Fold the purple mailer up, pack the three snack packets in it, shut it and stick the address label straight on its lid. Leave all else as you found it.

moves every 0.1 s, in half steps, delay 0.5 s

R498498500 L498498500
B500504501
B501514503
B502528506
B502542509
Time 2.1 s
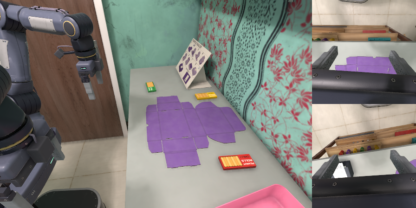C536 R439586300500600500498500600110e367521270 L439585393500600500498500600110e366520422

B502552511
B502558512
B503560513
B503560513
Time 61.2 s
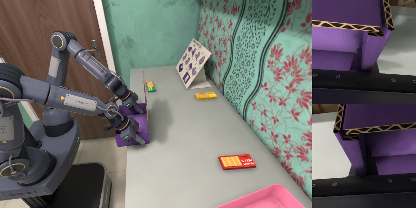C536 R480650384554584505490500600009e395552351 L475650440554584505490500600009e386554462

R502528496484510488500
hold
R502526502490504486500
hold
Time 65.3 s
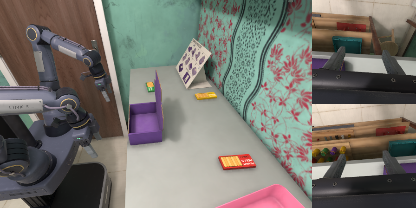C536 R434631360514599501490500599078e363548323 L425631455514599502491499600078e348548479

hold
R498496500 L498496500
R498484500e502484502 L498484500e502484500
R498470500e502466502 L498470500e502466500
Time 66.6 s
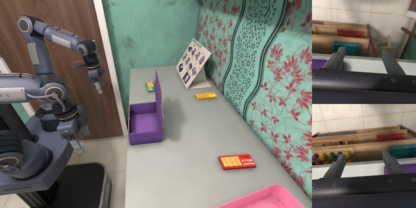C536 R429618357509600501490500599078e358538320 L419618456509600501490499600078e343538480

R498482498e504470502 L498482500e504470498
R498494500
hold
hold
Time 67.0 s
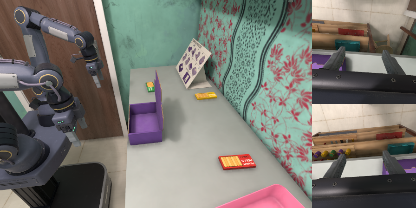C536 R429609357509600501490500599078e358529320 L419609456509600501490500600078e343529480

hold
hold
B504500500
B515500500
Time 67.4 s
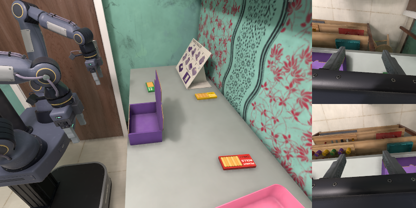C536 R429606357509600501490500599078e359523321 L419606457509600501490499599078e344523480

B530500501
B544500501
B554500501
B558499501
B556499501
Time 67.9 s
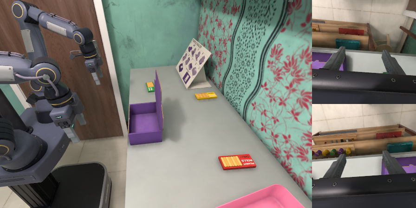C536 R429605357509600501490500599078e359523321 L420605456509600501490499600078e344523480

B554500501
B544500500
B533500500
B517500500
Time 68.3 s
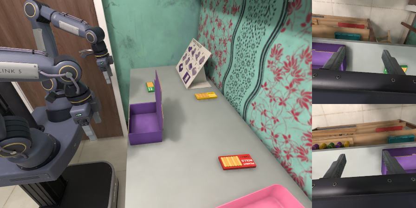C536 R447605359509600501490500599078e377523323 L437605458509600501490499599078e361523481

hold
hold
hold
hold
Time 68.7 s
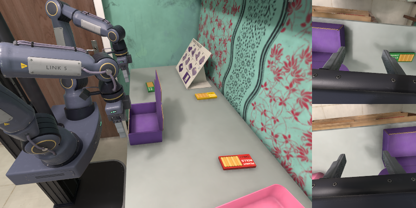C536 R470606362509600501490500599078e399523325 L459606461509600501490499599078e383523483

hold
hold
L500500508500506500500
L516512544502536502500
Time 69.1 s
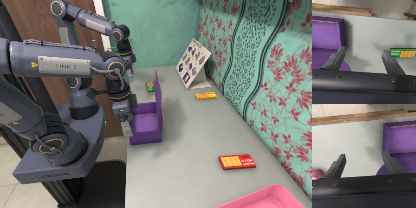C536 R473605362509600501489500599078e403523325 L462605461509600501490499599078e387523484

L534524584502566504500
L542530606502582504500
L542530608504586504500
L540530608504586504500
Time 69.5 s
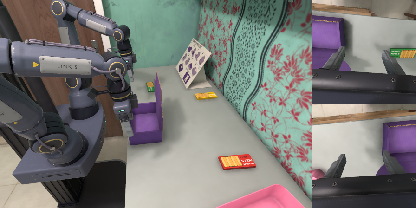C536 R473605362509600501490500599078e403523325 L463606461509600501490499599078e387523484

L540532608504586504500
L540532606504584504500
L540536604504584504500
L536546592504574502500
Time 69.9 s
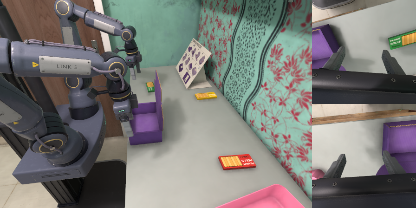C536 R473605362509600501489500599078e403523325 L470610476507600499530499595078e393523484

L528550572504558500500
L516534542502534500500
L504510512502512500500
hold
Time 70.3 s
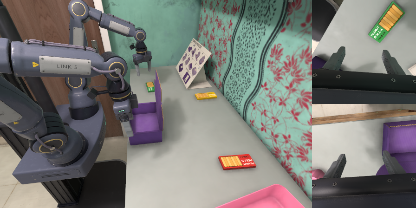C536 R473605362509600501489500599078e403523325 L479617499502600498581499559078e408525486

hold
hold
hold
L500548500
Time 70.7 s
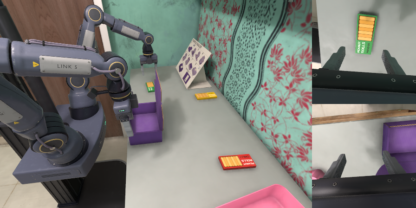C536 R473605362509600501489500599078e403523325 L485626515500600499598500520078e419532492

L502594500500498500500
L500608502
L498588500
L498564500500500498500
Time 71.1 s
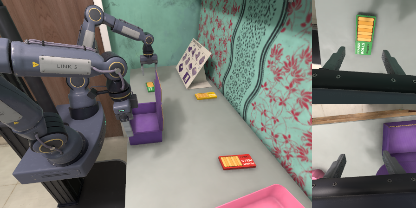C536 R473605362509600501489500599078e403523325 L485626515500600500598500519078e419532492

L498546498500500498460
L498522498500500498460
L498504500500500500460
L500498500500500500500
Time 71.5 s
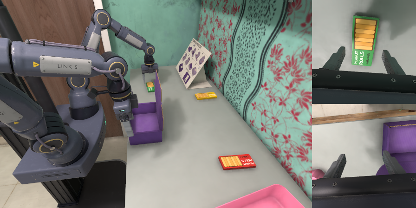C536 R474605362509600501490500599078e403523325 L486644515499600500598501520078e426537495

L500498500500500500460
L498498498500500500460
L498498498500500500490
L498498500500500500490
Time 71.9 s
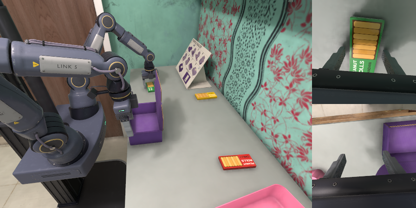C536 R473605362509600501489500599078e403523325 L485653515500600500598500520078e431541497

L500498500500500500490
hold
hold
hold
hold
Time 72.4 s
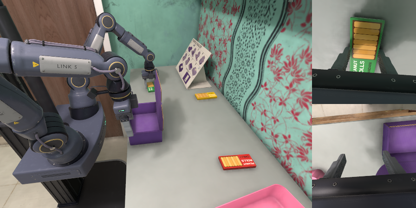C536 R473605362509600501489500599078e403523325 L485653515500600500598500520057e431541497

hold
R528474482500500496500 L498456500
R558454464500502494500 L496416498
R576464452502502492500 L494396490
R582492452502502490500 L490406478500502500500
R590512454500502490500 L484422454
